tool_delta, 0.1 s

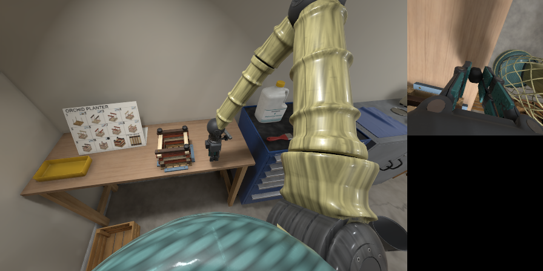R 57 701 508, 0 100 0, 15 0 -99, 26. Base. Head -27 46. Camera 781, 0 72 69, 100 0 0

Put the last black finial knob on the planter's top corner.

R478497452500501461474 B500500500
